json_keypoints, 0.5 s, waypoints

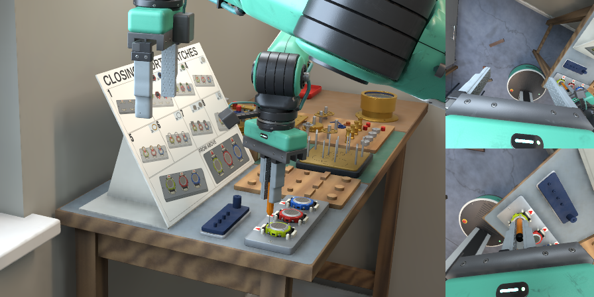R 496 -41 91, 0 0 -100, 75 -66 0, 11. L 629 217 309, 0 0 -100, 0 -100 0, 110. Base. Camera 373 1141 545, 17 -94 -30, -98 -19 4
{"right": {"points": [496.0, -40.7, 211.2, 484.6, -30.4, 91.2, 508.1, -51.2, 91.3]}, "left": {"points": [629.3, 217.4, 428.5, 629.1, 152.4, 308.5, 629.1, 282.4, 308.5]}, "base": [0.0, 0.0, 0.000]}

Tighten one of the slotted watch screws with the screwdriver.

{"right": {"points": [498.5, -42.2, 217.2, 491.0, -36.1, 97.2, 506.4, -48.8, 97.3]}, "left": {"points": [629.5, 217.2, 428.6, 629.4, 152.2, 308.6, 629.4, 282.2, 308.6]}, "base": [0.4, 0.1, 0.001]}
